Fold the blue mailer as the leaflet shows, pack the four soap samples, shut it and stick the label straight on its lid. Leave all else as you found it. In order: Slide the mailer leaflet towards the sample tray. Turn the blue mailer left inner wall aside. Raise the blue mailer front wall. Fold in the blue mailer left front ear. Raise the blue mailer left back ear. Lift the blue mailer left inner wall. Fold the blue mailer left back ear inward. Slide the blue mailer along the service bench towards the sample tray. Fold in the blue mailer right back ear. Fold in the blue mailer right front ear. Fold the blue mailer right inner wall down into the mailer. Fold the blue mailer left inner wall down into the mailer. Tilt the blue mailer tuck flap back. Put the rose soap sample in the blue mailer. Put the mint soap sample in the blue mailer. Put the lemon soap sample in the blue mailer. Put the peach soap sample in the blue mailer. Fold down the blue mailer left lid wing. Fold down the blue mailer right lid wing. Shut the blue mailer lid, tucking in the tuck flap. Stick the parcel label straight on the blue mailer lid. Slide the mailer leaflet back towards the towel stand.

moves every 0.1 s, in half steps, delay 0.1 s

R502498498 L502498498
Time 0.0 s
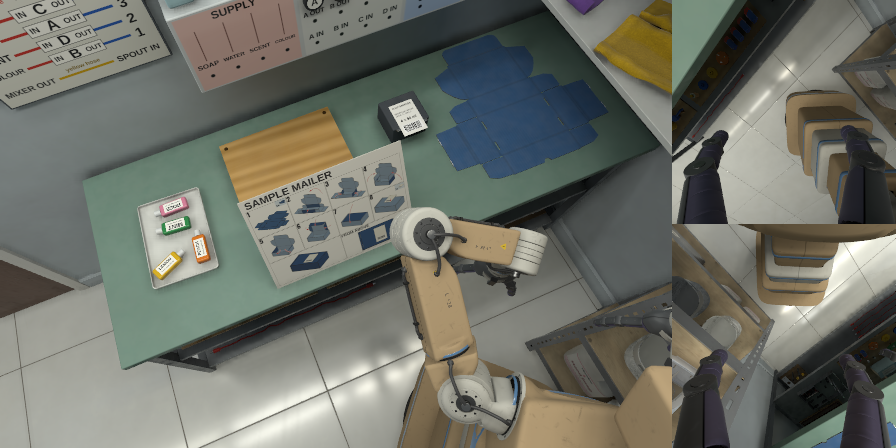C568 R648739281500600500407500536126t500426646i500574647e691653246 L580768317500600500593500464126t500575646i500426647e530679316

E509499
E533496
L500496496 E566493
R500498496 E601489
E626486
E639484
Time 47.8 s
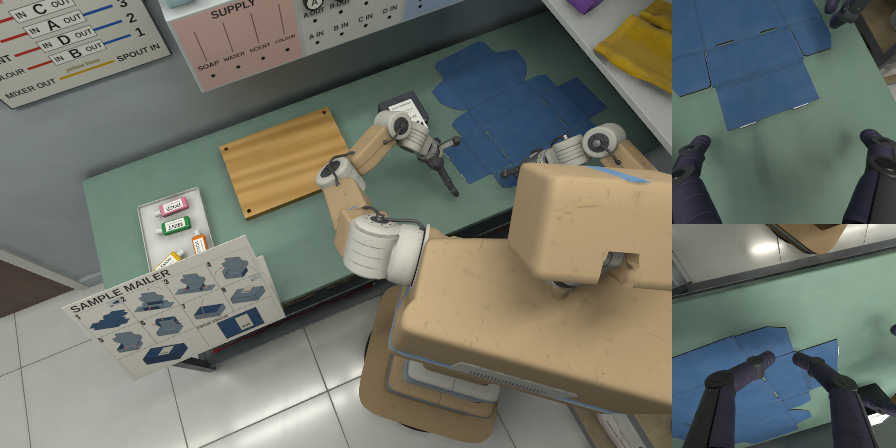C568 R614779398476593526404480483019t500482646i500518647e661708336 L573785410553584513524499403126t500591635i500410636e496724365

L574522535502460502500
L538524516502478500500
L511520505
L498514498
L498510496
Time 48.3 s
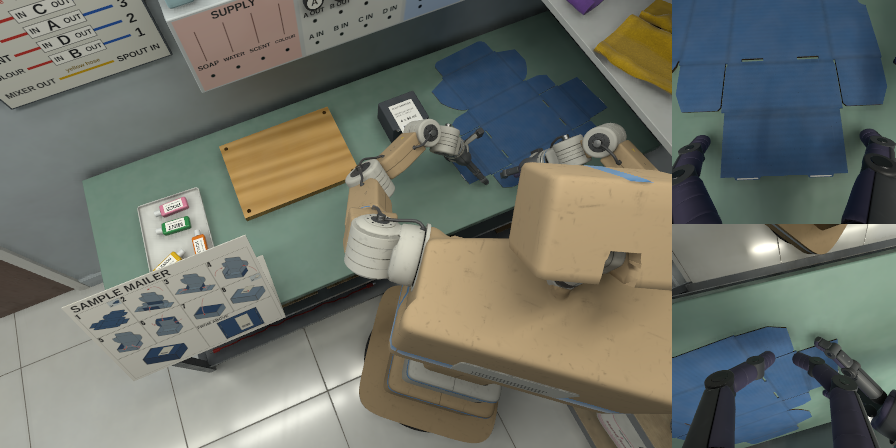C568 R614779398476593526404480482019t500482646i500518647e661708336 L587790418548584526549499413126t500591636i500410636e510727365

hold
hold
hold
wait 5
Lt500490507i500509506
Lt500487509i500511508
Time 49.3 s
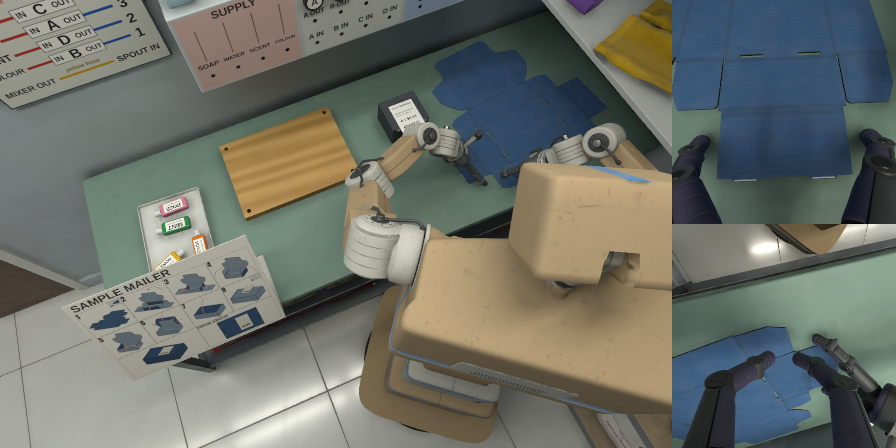C568 R614779398476593526404480483019t500482646i500518647e661708336 L587792418548584527549500413126t500591636i500410636e510727364

L498498498t500486509i500511508
Lt500485506i500513507
L498504498t500491503i500506502
Lt500492503i500512505
Lt500490505i500518507
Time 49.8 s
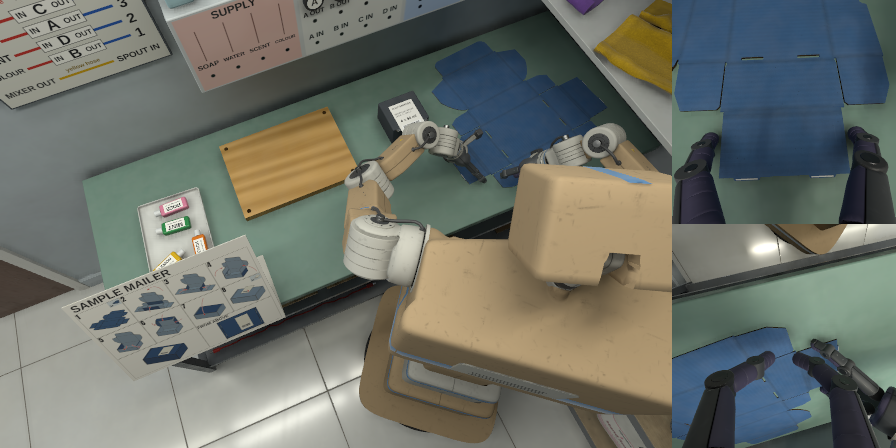C568 R614779398476593526404480483019t500482646i500518647e661708336 L587790418548583526549499413126t500581642i500417642e510727364

Lt500487506i500521508
Lt500487505
Li500518506
Lt500494502i500509503
hold
hold
L497508494
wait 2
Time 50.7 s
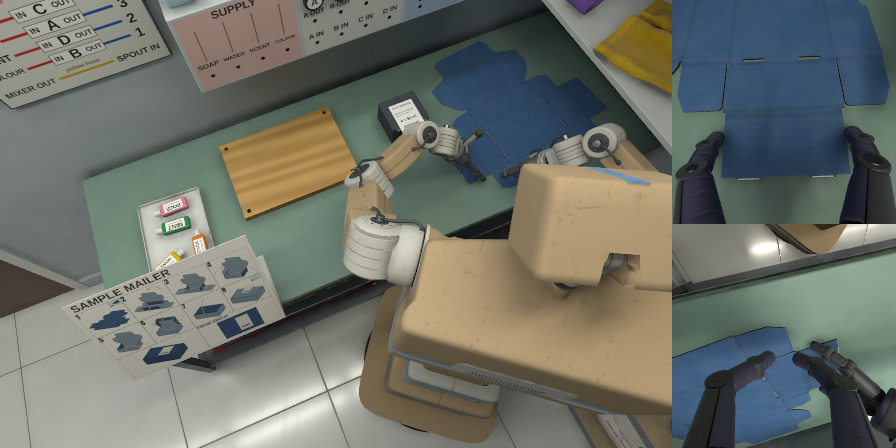C568 R614779398476593526404480483019t500482646i500518647e661708336 L587790418548583527549500413126t500578644i500423644e510727365

L495508492
L491506491500502502500
L482506486500506502500
L476508482500510502500
L472508481500510502500t500490504i500512505
L470508481498512502500
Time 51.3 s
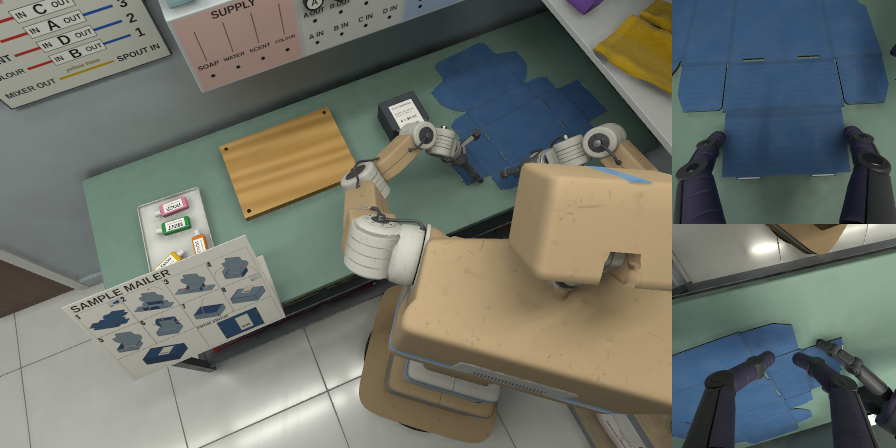C568 R614779398476593526404480483019t500482646i500518647e661708336 L585790417549583526546500411126t500577644i500424644e507728364

L472508483498512504500t500489504i500513505
L474508483500510504500
L482508486500506502500
hold
hold
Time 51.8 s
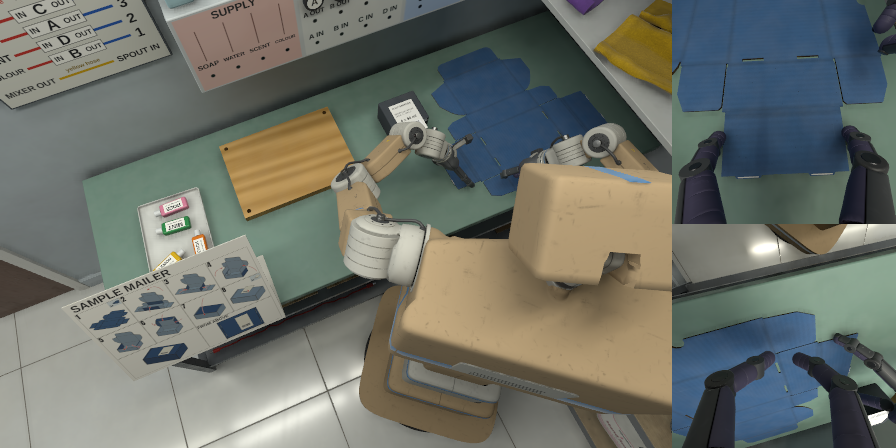C568 R614779398476593526404480483019t500482646i500518647e661708336 L580790414551583522540500408126t500575645i500424645e501728363

hold
L487508489500506504500
L474508485500512504500
L464508478500516502500
L457508472500520502500
L453508471500524502500
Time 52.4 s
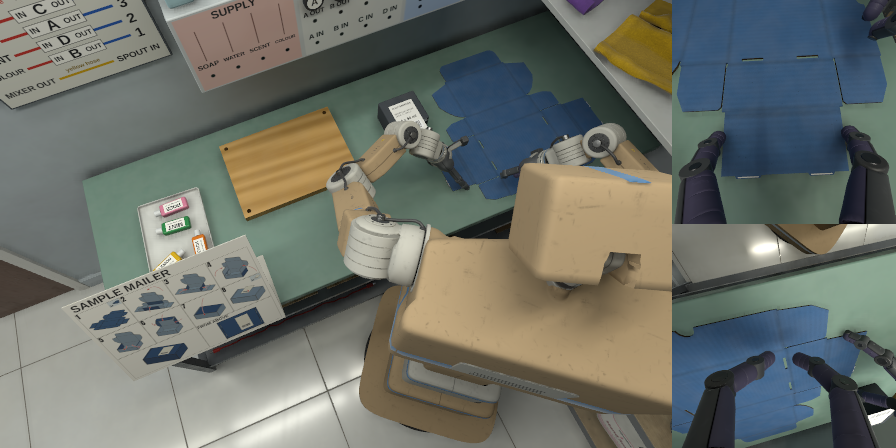C568 R614779398476593526404480483019t500482646i500518647e661708336 L576790412552583518534500406126t500575645i500424645e498728363

L451508469500526502500
L451508469500526502500
L451508469500526504500
L453510471500526504500
L455510470500526502500
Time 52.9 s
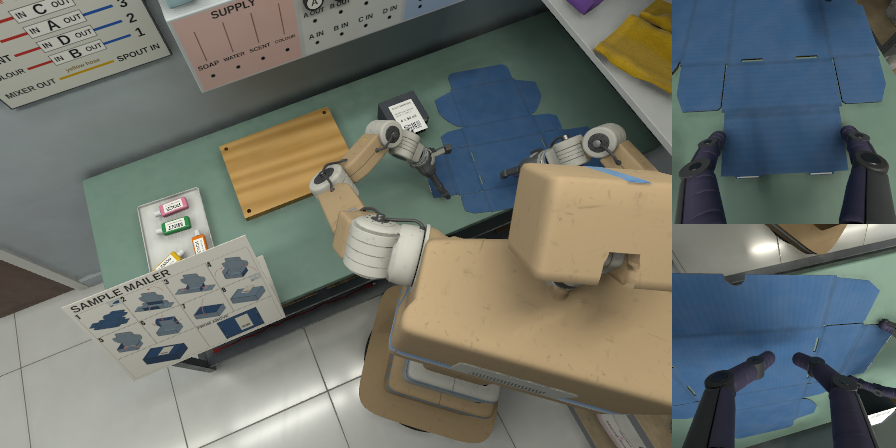C568 R614779398476593526404480483019t500482646i500518647e661708336 L565790405555583508515500401126t500574645i500424645e488726362

L459510472500526502500
L461510476500524502500
L466510477500522504500
L470510481500520504500
L476510484502516502500
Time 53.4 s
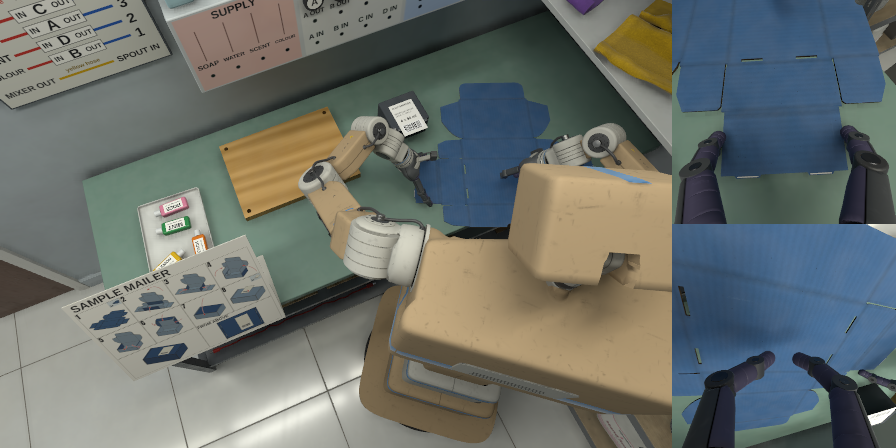C568 R614779398476593526404480483019t500482646i500518647e661708336 L556790400556583498497499400126t500574646i500424645e483723362

L481510488502512502500
L485510489
hold
hold
hold
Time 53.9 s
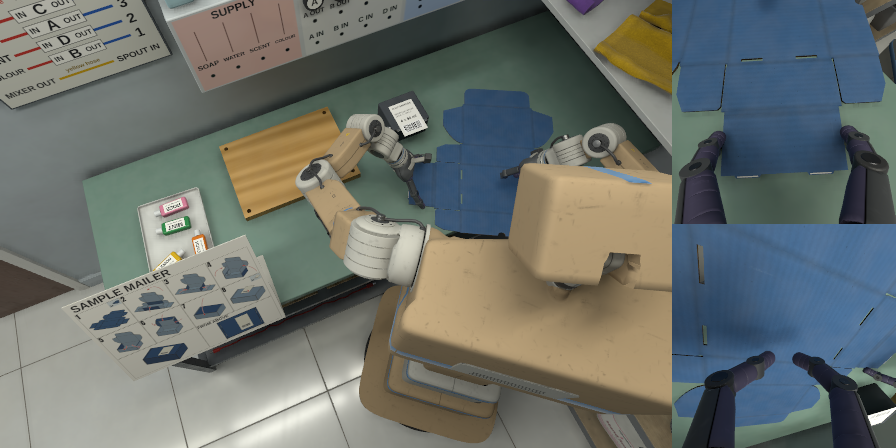C568 R614779398476593526404480483019t500482646i500518647e661708336 L552790399555583493488500401126t500574646i500424645e482722362

R508518501500502500500 L495504494500502502500t500493502i500512504
R515538505 L496496496500500500500t500499500i500505502
R512540503500502500500 L498490496t500506498i500498499
R504526500500502500500 L500484496t500508496i500495497
R502516498 L502472496t500507497i500493497e495484509
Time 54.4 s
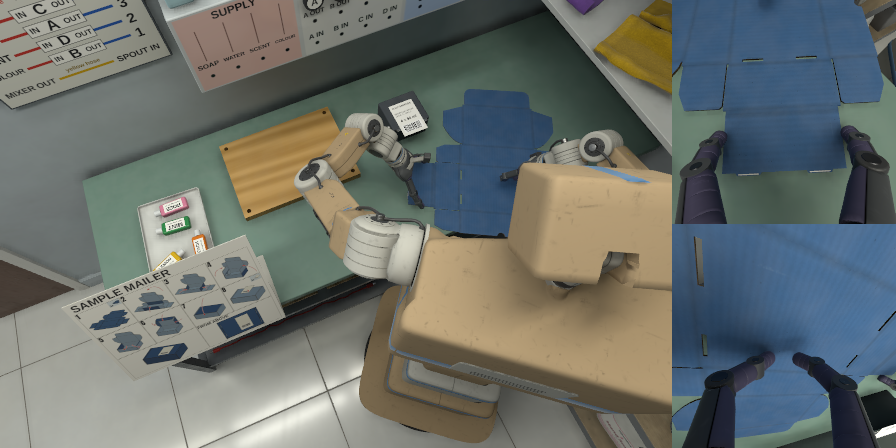C568 R616786399476594526403480484019t500482646i500518647e660710335 L552789399555583493488499401126t500577645i500424645e481721362

R502512496 L502460498i500496498e489474515
R502512496 L500454498e488468517
R499514494t500498501 L500454498e489470515
L502468498e495480511
Rt500495503
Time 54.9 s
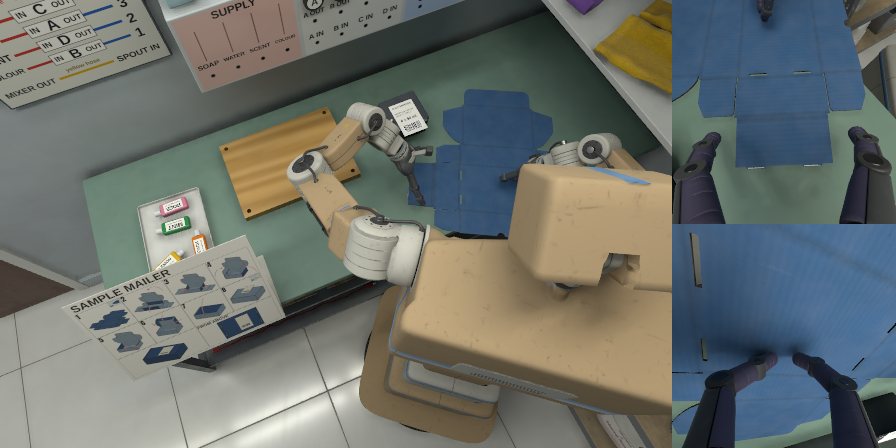C568 R616788399477594527403481484016t500485644i500518647e660711335 L552779398555583493488500401126t500582642i500419643e477715365

Rt500494503
Rt500493504
hold
Rt500492504
hold
Rt500491504 L502498500
Rt500490504
hold
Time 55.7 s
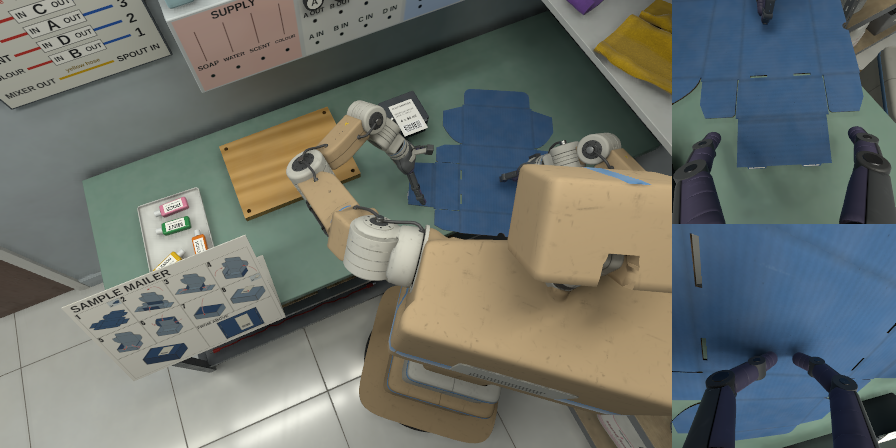C568 R616787399477594527403481484016t500484645i500518647e660711335 L552779398555583493488500401126t500582642i500419643e477715365

Rt500490504
Rt500489504
L523496492506500499500t500486504i500512504
Rt500488504 L560494480514500501500
L589494467520500500500
Rt500488505 L600494460522500500500t500498500i500513501
L596498454522502500500i500513500
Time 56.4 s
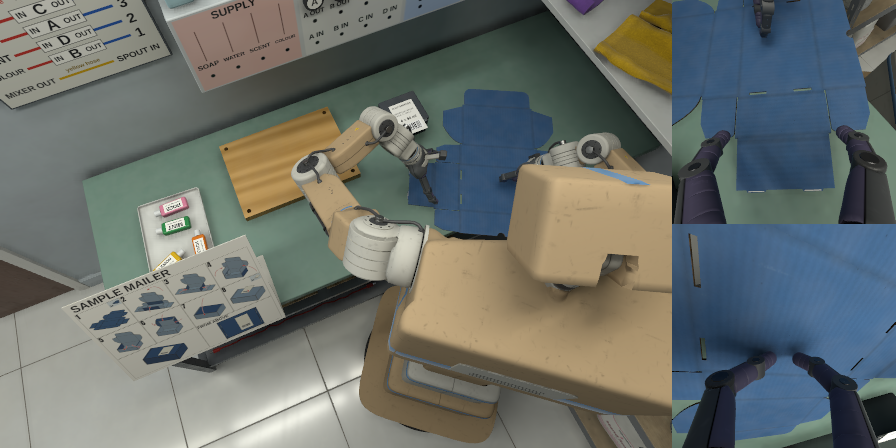C568 R616787399477594527403481484017t500483645i500518647e659711335 L560778396555583498487506401124t500569646i500429646e481718365

Rt500487505 L591502448522504500500t500497500i500512500
L588508441524508500500t500490500i500512500
Rt500486504 L584512437526512501500t500489500i500513500
L577514432528516503500t500491500i500512500
L573516424531522505500t500493500i500512500e550532479
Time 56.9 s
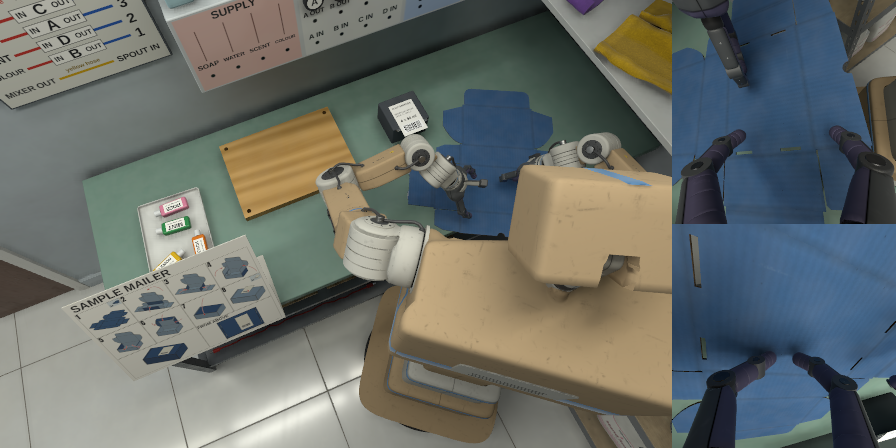C568 R616787399477594527403481484018t500483646i500518647e659711335 L585780382555582514482528406093t500559646i500449647e494727362

Rt500486504 L556514420537530506500t500493500i500512500e534526478
Rt500485503 L530510417543540508500t500492500i500512500e508520481
L494504422547548509500t500492500i500512500e477508488
L459498434547554511500t500495500i500511500e446492499
Rt500486504 L429486451543554512500t500495500i500505500e420474506
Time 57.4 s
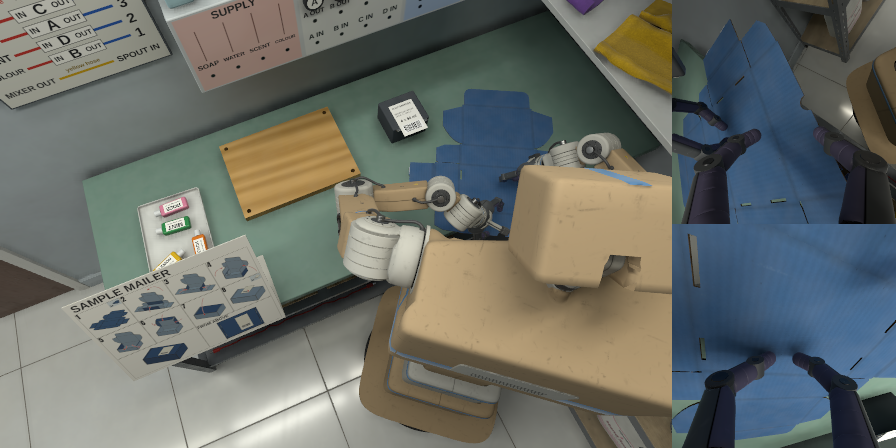C568 R616787399477594527403481484018t500482645i500518647e659711335 L596783363556579525454554430059t500543646i500467647e500733358

L412478465537550512500t500489500i500504500e406462506
L425480477527538509500t500488500
L465490490513520505500t500489500
Rt500487504 L492496497t500493498i500513496
Lt500497500i500501500
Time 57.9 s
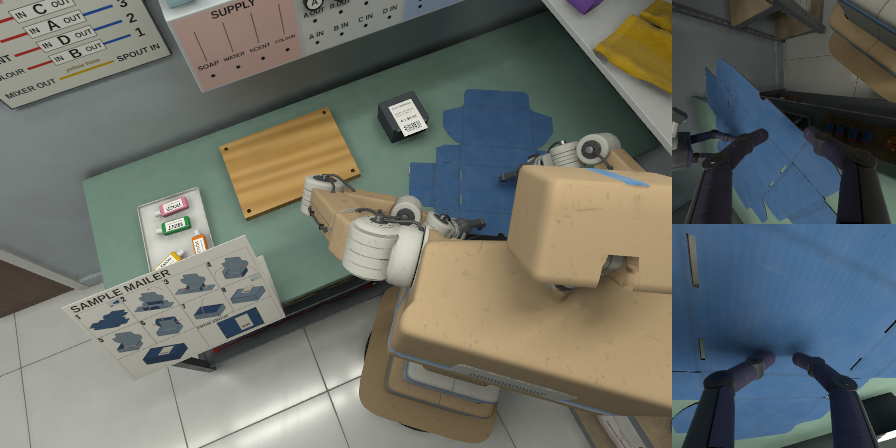C568 R616787399477594527403481484019t500482645i500518647e659711335 L580779354559577526430564469039t500529646i500474647e482726358

Lt500493499i500510498
Rt500487504 Lt500500501i500494502
hold
Rt500488504 L502500500
hold
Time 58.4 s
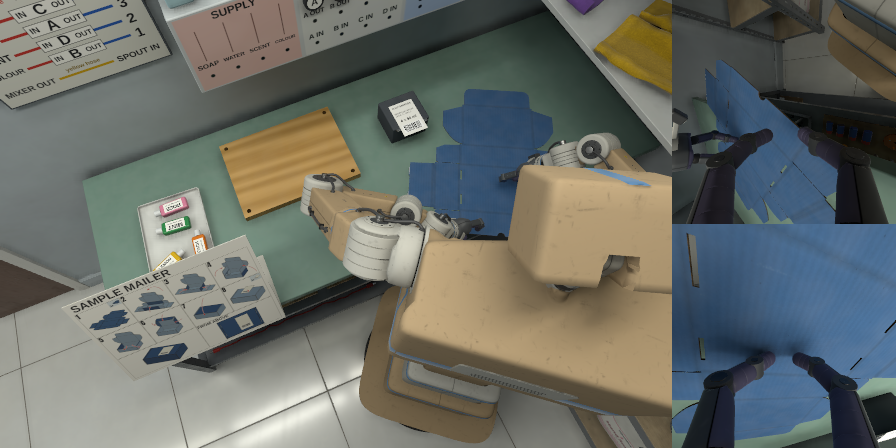C568 R616787399477594527403481484019t500482645i500518647e659711335 L580779355559577525429564469031t500525646i500478646e482726358

L500500498
hold
hold
R502520496 L508534499
R502526496 L514564501502498498500
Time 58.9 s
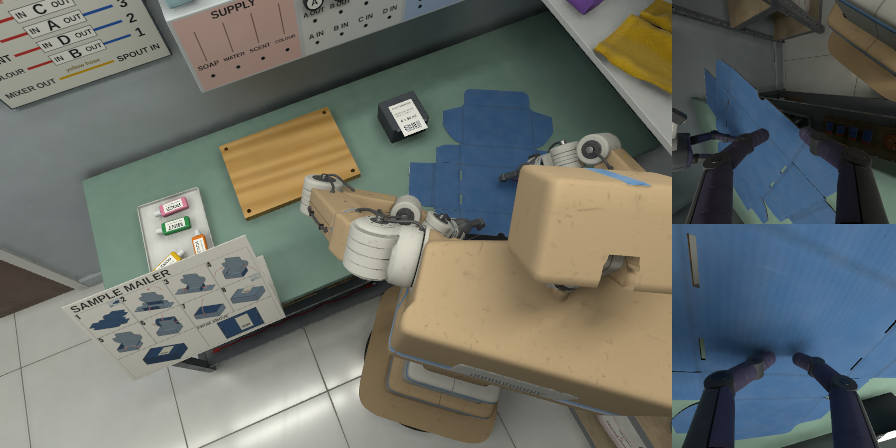C568 R616787399477594527403481484019t500482645i500518647e659711335 L580780355559577525429564469035t500526646i500475647e482726358

Rt500488505 L518554514
L517526528
L518508534500500500500
Rt500485506 L515498529e516490520
L510482519e510488521
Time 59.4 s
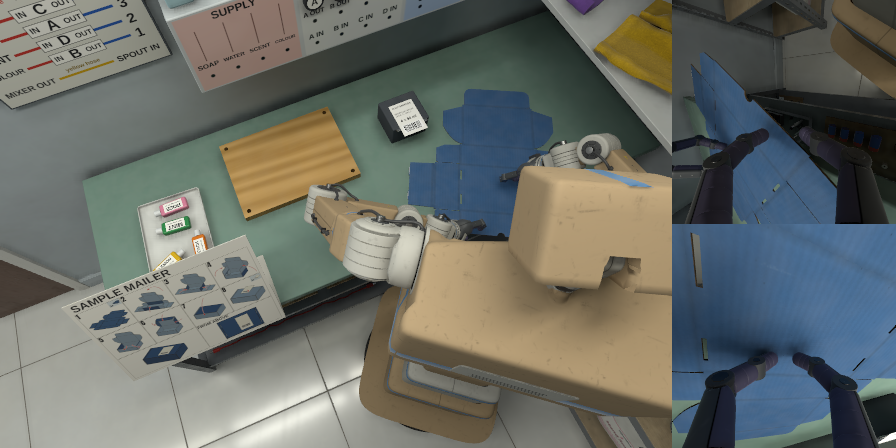C568 R617788399478594527403481484016t500485644i500518647e659710335 L584790359559576526430564469035t500526646i500475647e484731355

Rt500484506 L503470508e504486518
Rt500484506 L501460506t500498500
Rt500483506 L503452510t500497500
R497524492 L504448520t500496499
L505446530t500494499
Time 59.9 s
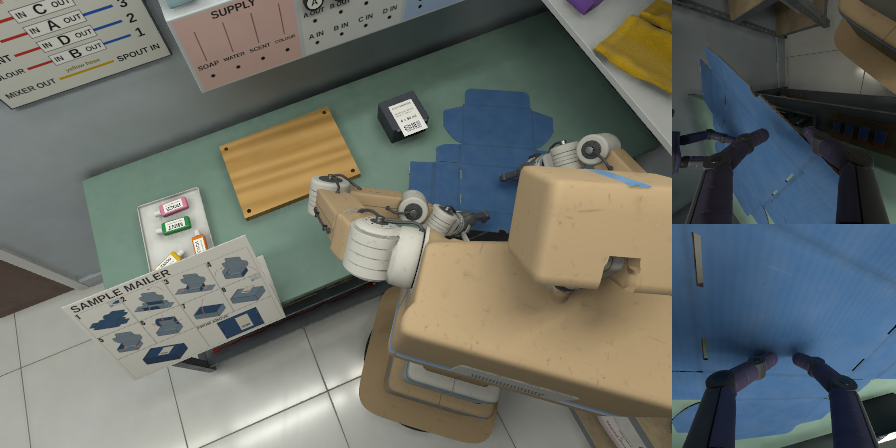C568 R616788399478594527403481484016t500485645i500518647e659710335 L585784362559576526430564469039t500530647i500475647e486727359

Rt500483506 L504454538t500493499
L505462546t500492498
L507470554
Rt500482506 L508476559t500492498
L508488558
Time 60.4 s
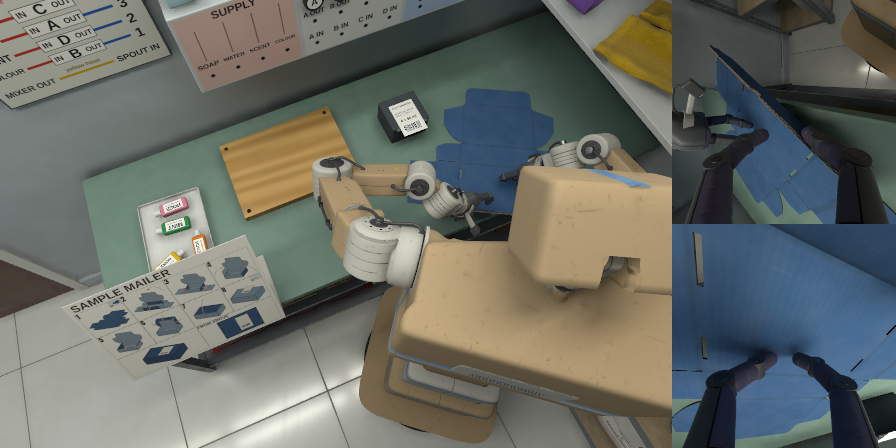C568 R616787400478594527403481484017t500484645i500518647e659710335 L586773372559576526430565469037t500528646i500475647e489720367

Rt500482505 L508498556e503482514
L507504548t500494498
L504508538
L503508526t500496499
L502506518
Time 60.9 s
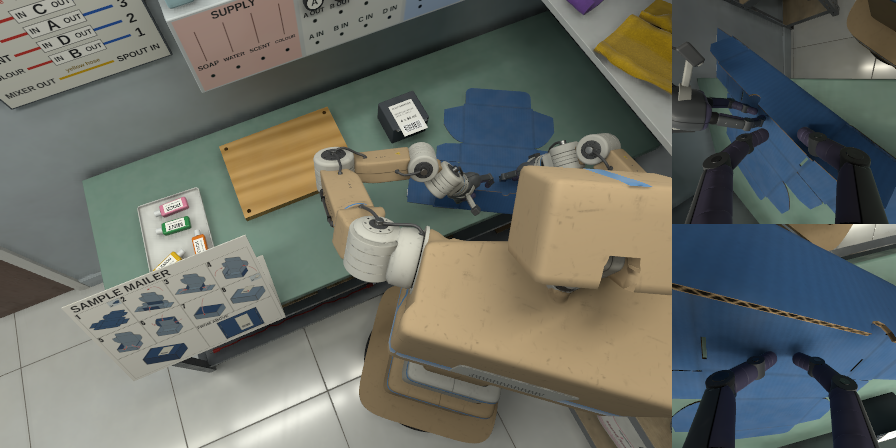C568 R616787400478594527403481484017t500484645i500518647e659710335 L588773384559577526430564469032t500523645i500475647e490717369

L501504512t500499500
Rt500482505 L501502508t500500501
Lt500502501
L500500504
Lt500503501
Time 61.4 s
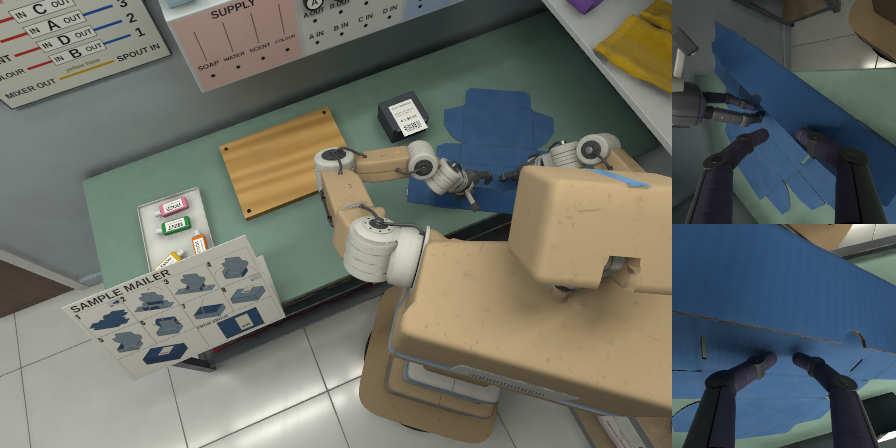C568 R616787400478593527403481484017t500484645i500518647e659710335 L588775387559577526430564469031t500522645i500475647e490717369

L500502504t500503501
Lt500504501
Lt500504501
Rt500481505 L500502502t500505501
L500500500
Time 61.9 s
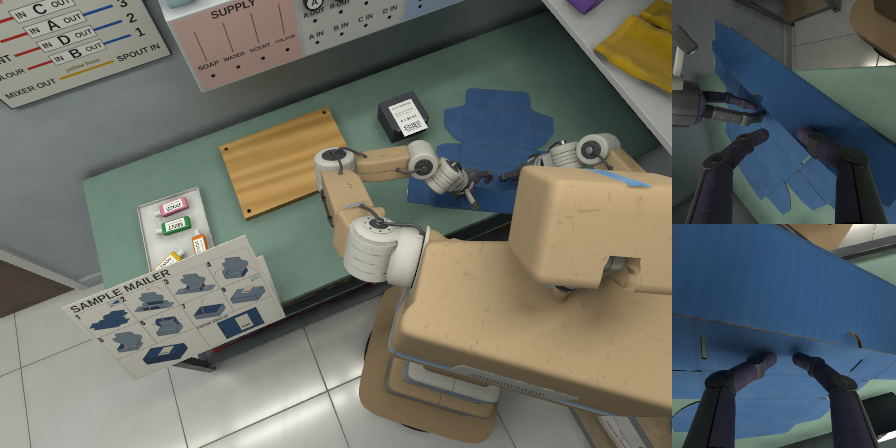C568 R616787400477593527403481484017t500484645i500518647e659710335 L588775387559577526430564469032t500523645i500475647e491717369

L496490484t500505501
L494482464t500506502
Rt500482506 L495480452t500505501
L491488451
L469500455
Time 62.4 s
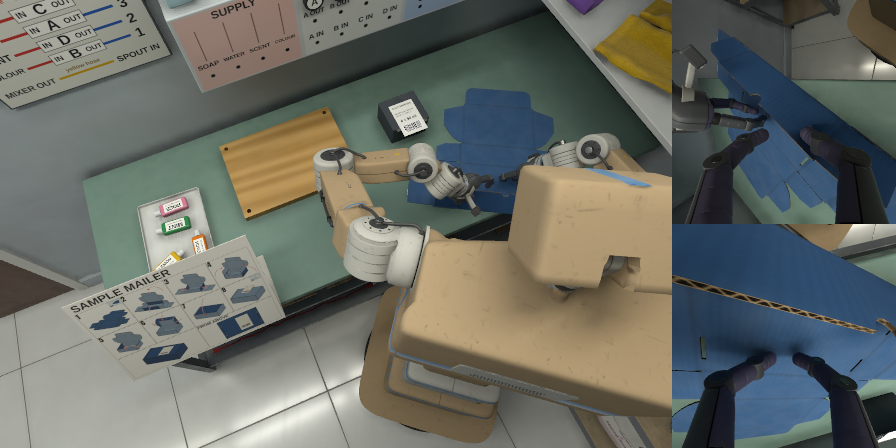C568 R616787400477594527403481484018t500483645i500518647e659710335 L587773383559576526430564469036t500527647i500475647e490717369

L442512462t500500501
L427518473t500499500
L426520479t500498500
L440518486t500497499
Rt500481506 L457514488
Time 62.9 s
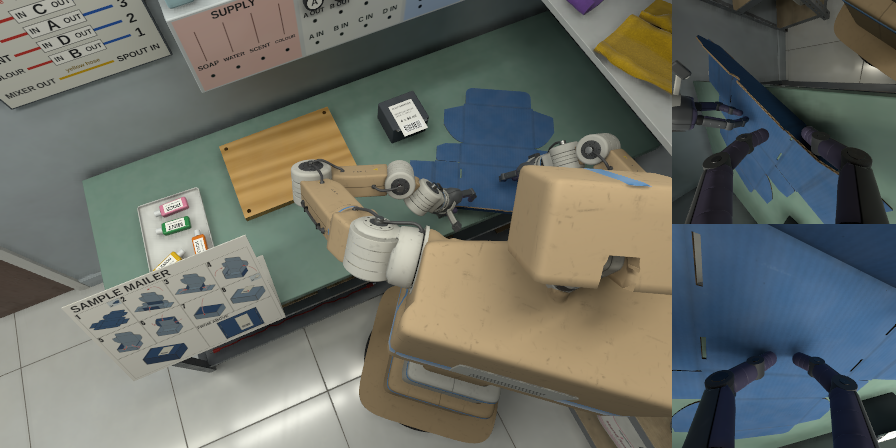C568 R616787400478594527403481484017t500483645i500518647e659710335 L573775373559577526430564469037t500529647i500475647e475718361

L479506492
hold
hold
Rt500481505
L498498504t500495500i500505500
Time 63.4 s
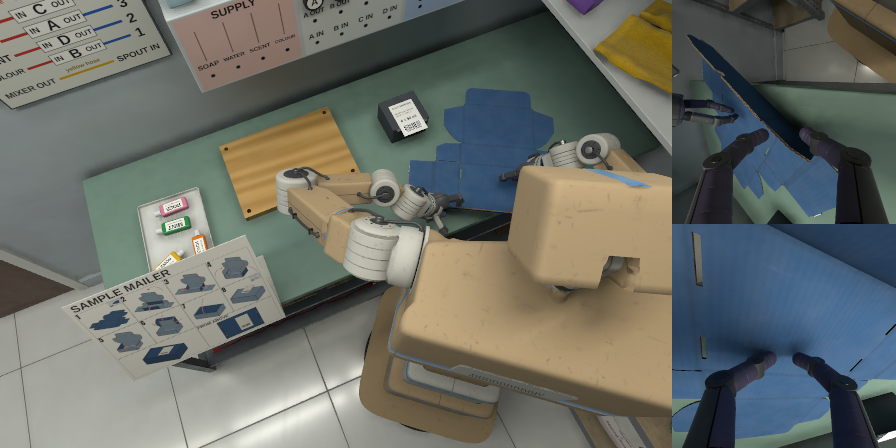C568 R616787400478594527403481484017t500483645i500518647e659710335 L567777371559576526430564469035t500526646i500475647e469717357

R501520492 L492498525500504500500e493484509
R501516492 L489498545500506500500t500495500i500505500e493474515
Rt500483505 L503488554t500496499i500505499
L522478554t500489496i500516494
L541474546t500482492i500526488
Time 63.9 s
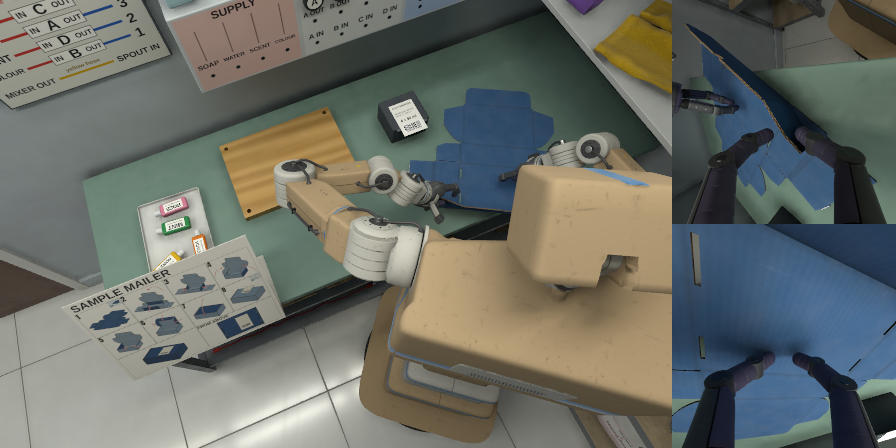C568 R616787399477594527403481484019t500482646i500518647e659710335 L566777379560576524429565471024t500521646i500480647e469714360

L554478535t500484493
Rt500485504 L562484520t500506503i500488505
L563488506t500508504i500484506
L559494492t500508504i500483506
L551500483t500505502i500494502
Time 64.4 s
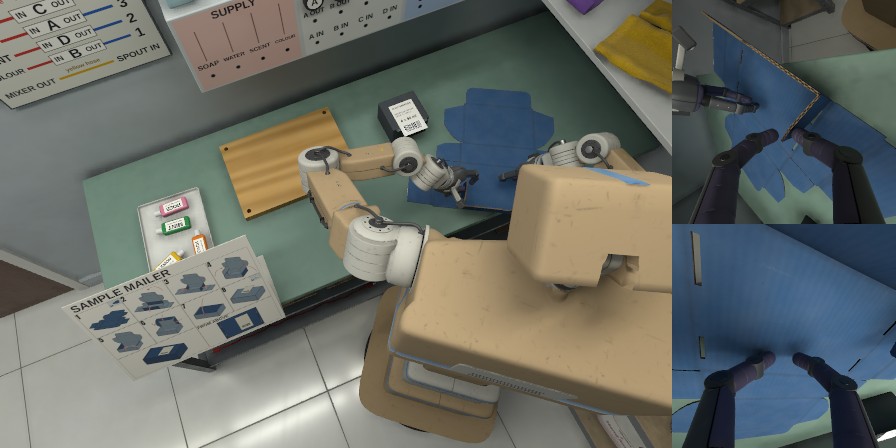C568 R616787400477593527403481484019t500482645i500518647e659710335 L581772387560576524429565471019t500519646i500483646e482714368

Rt500485504 L538504480i500501500
Rt500486504 L526504481
L517502486t500499500
L511500491
L505500493t500498499
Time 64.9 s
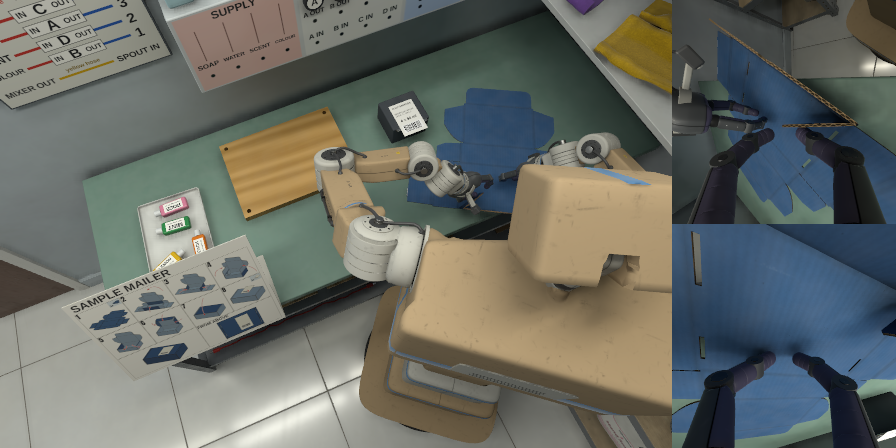C568 R616787400477593527403481484018t500482645i500518647e659710335 L588773384560576524429564471024t500522647i500481647e490717369

L505500493t500498499
Lt500498499
Rt500486504 L498498500t500498500
L473494527t500498500
Rt500487504 L447490556e452470503
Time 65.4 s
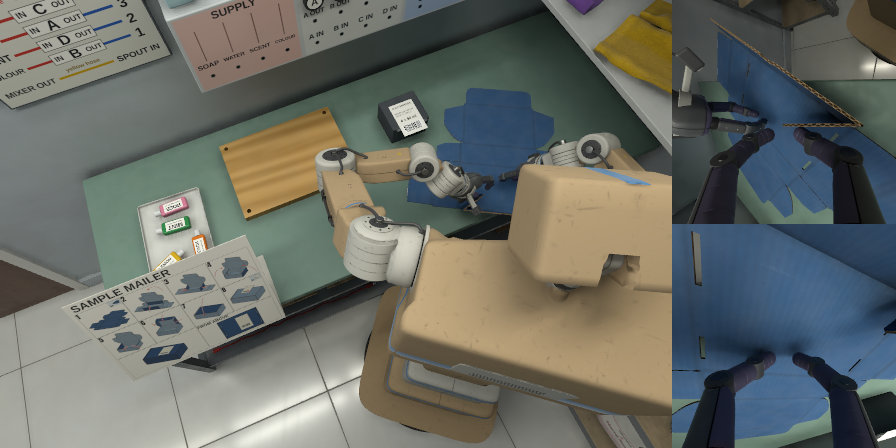C568 R616787400477593527403481484018t500482645i500518647e659711335 L588774383560576524429564471021t500519646i500481647e491718369

L435492577e450464503
L440498584
L449504588
L453512587t500501500
L455522587
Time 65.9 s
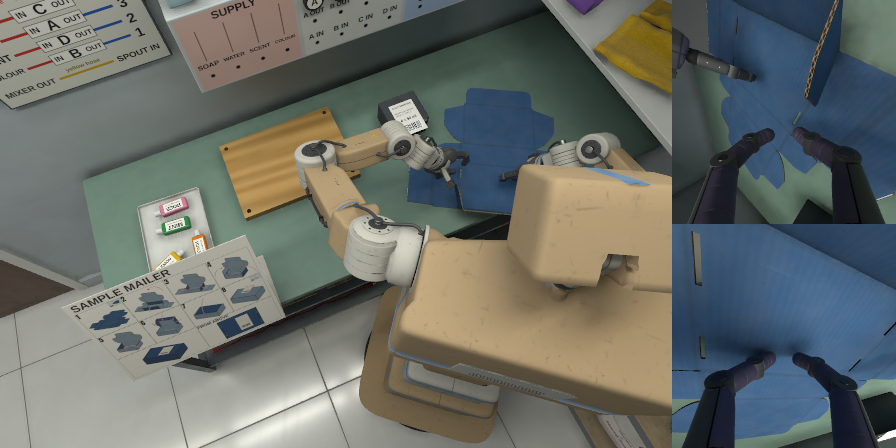C568 R616787400477593527403481484018t500483645i500518647e659711335 L573774404560576524429564471020t500518646i500481647e481711369

L456530585
L458534583
L462532576
L475520549
Rt500487505 L492506517
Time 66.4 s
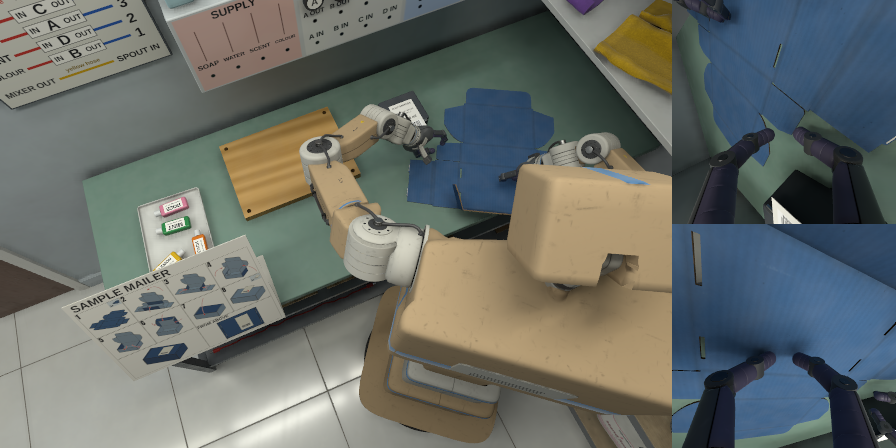C568 R616787400477593527403481484018t500483645i500518647e659711335 L562782426560576524429565471021t500519646i500481647e484710371

hold
hold
Rt500487504
hold
L504504500
L511518505
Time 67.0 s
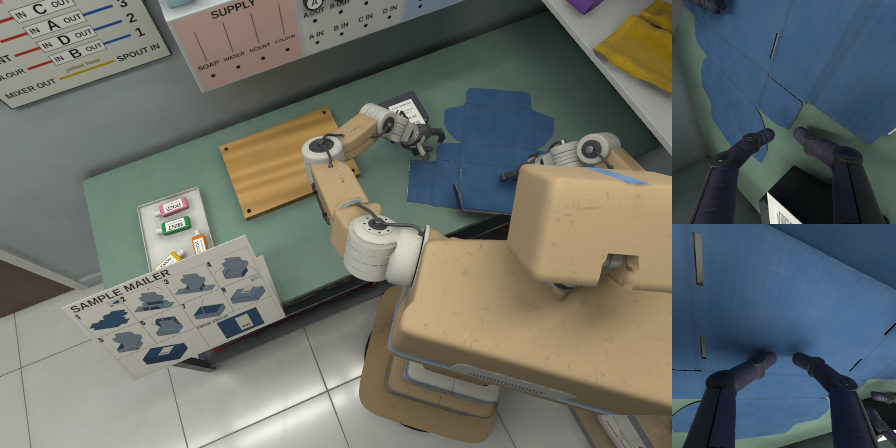C568 R616787400477593527403481484017t500483645i500518647e659711335 L562783427560576524429564471021t500519646i500481647e485710371

L515522505
L514514501
L516504496
L518500496
L518498496
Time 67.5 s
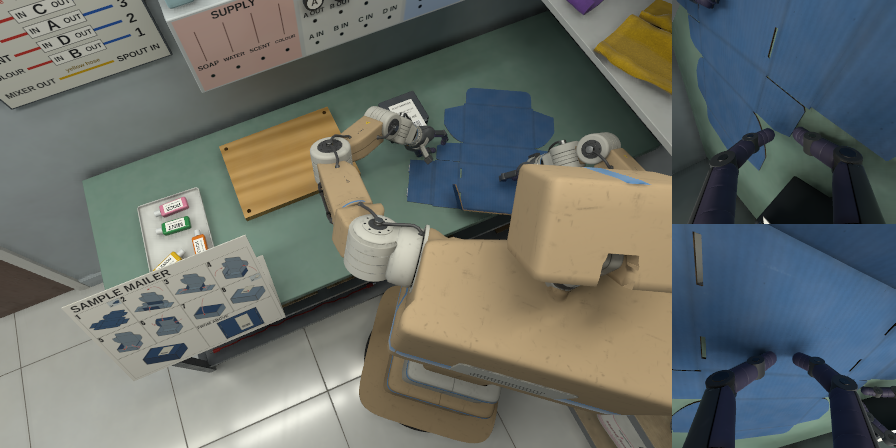C568 R616787400477593527403481484017t500483645i500518647e659711335 L565786428560576524429565471020t500518646i500481647e489712372

hold
L508494495
L508488495500500500500
L508480495
L510472497t500498499
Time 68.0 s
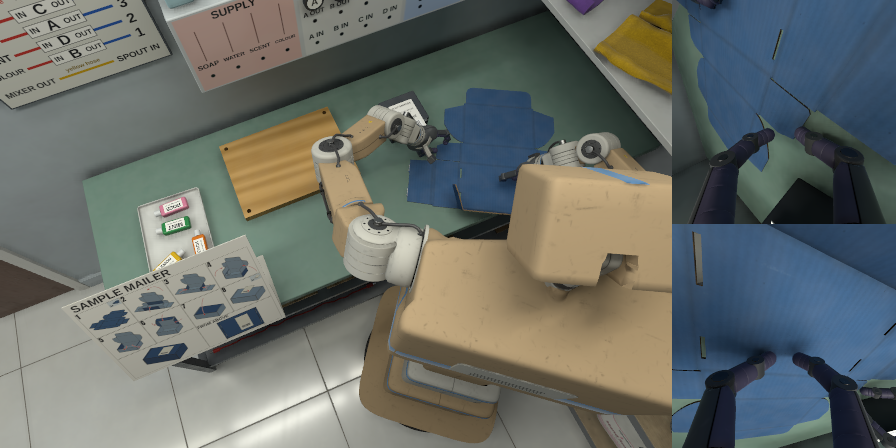C568 R616787400477594527403481484018t500483645i500518647e659711335 L566785428559577525429564471023t500521647i500481647e490712372

L512466497t500497499
L516462496t500496499
Rt500487503 L521462494t500495499
L525464493t500494498
L529466493t500494498e511484511
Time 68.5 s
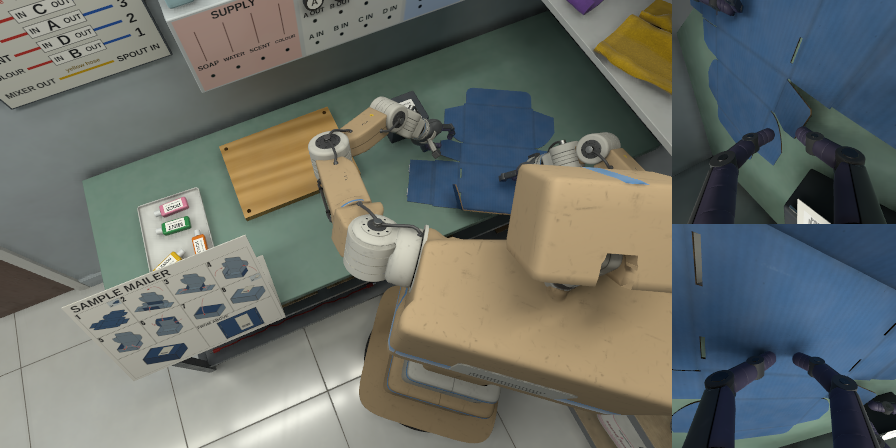C568 R616787400477594527403481484018t500483645i500518647e659711335 L569777427558577525429564471024t500521647i500481647e489709373

Rt500487504 L533470493t500494498
L516480496
L482496502t500498500
L458514506t500501501
Rt500487505 L456536504t500503502
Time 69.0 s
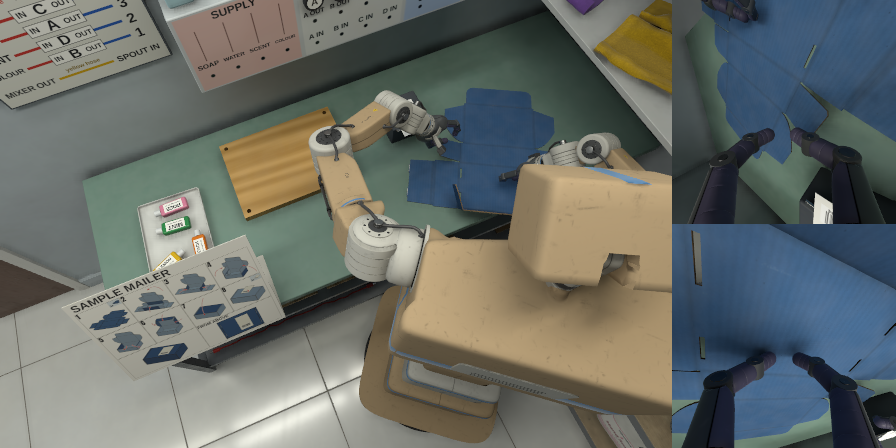C568 R616787400477593527403481484018t500483645i500518647e659711335 L569773427559577525429564471017t500515645i500481647e489706375

L474550501t500503501
L498552498
L521538494
L541522490
L543494490
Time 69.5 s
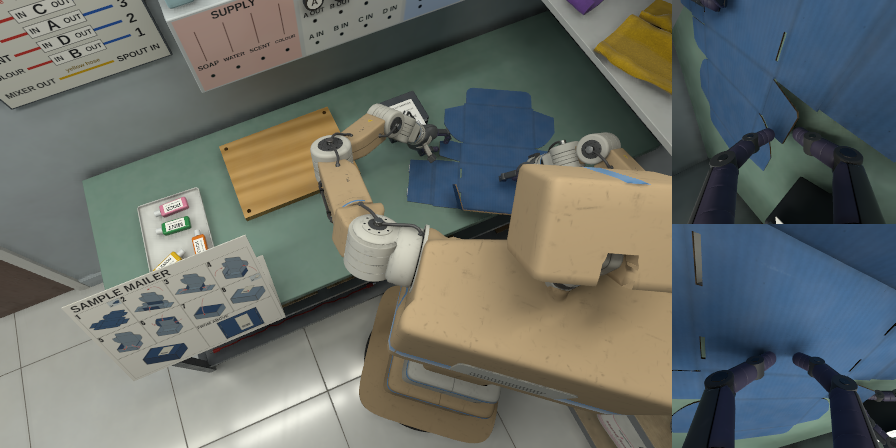C568 R616787400477593527403481484018t500483645i500518647e659711335 L568785427559577524429564471020t500518646i500481647e489711373

L535466492
L533450493
L539450492
L550458493
L556470492
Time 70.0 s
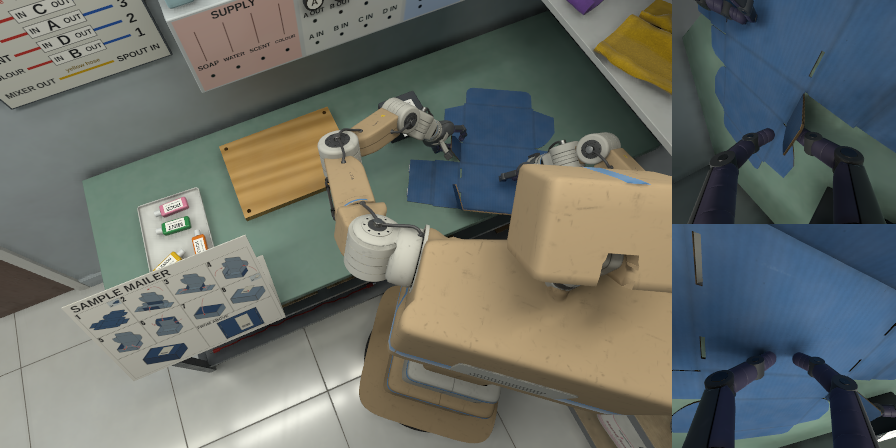C568 R616787400477593527403481484018t500483645i500518647e659711335 L578777426559577525429564471022t500519646i500481647e494709374

L559484490
L557498490
L521496490e517494504
L453484495
L400478490t500499500
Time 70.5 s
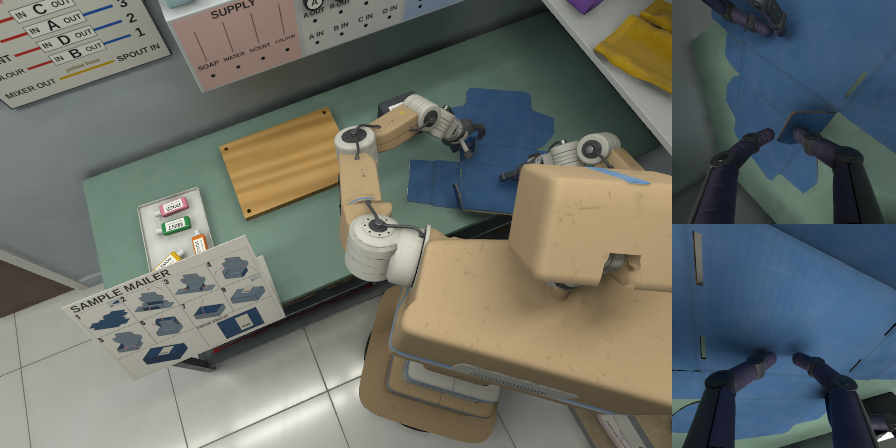C568 R616787400477593527403481484017t500483645i500518647e659711335 L587774424559577525429564471021t500519646i500481647e503708376

L385488479
L387496471
L388504463
L393514455t500501500
L402528444
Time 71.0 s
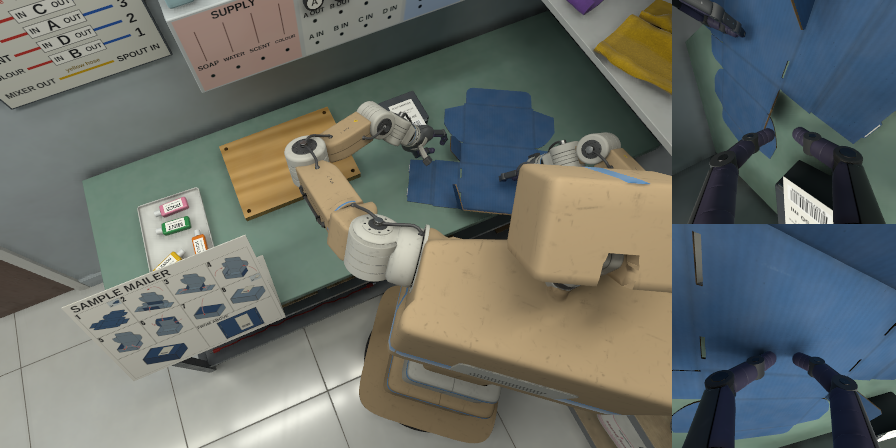C568 R616787400477593527403481484018t500483645i500518647e659711335 L558773418559577525429564471020t500518646i500481647e476706369

L411538433
L426546427
L445540437e453494457
L475520468
L495504490
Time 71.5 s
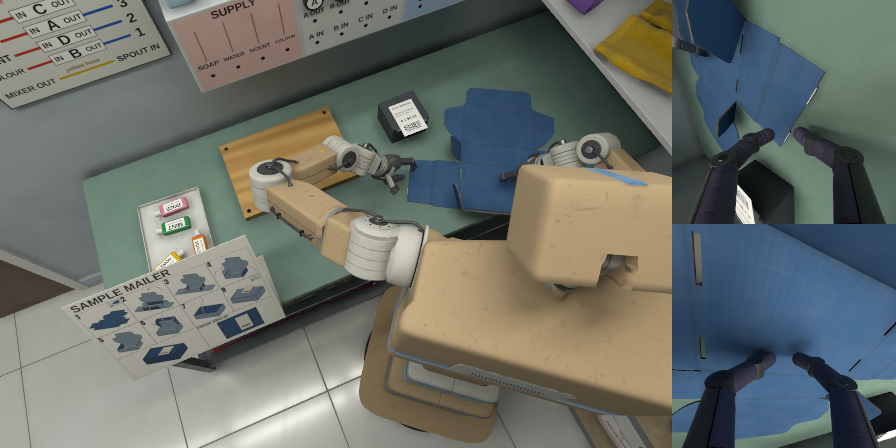C568 R616787400477593527403481484018t500483645i500518647e659711335 L539782402559577525429564471021t500519646i500482647e458705355

hold
hold
hold
L506510501
L510522503500502500500
L512518503
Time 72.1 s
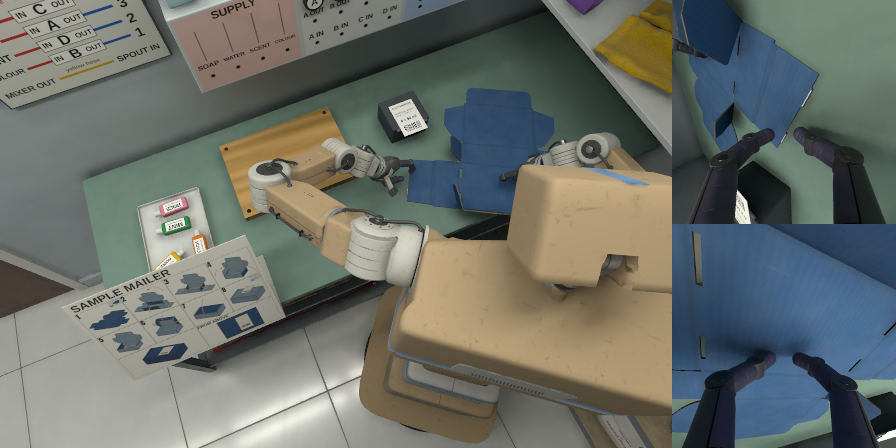C568 R616787400477593527403481484018t500483645i500518647e659711335 L539783402559577525429564471021t500519646i500482647e458706354

L512508503
L518500502
L524498502
L520498502
hold
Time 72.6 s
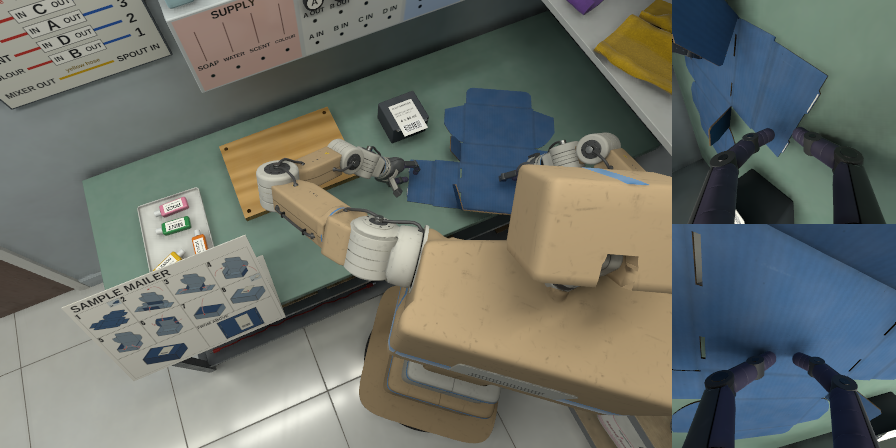C568 R616787400477593527403481484018t500483645i500518647e659711335 L543787403560577524429564471020t500518646i500482647e461709356

L506494499
Rt500488504 L506488499
L506480499
L506474497t500497500
L510472497
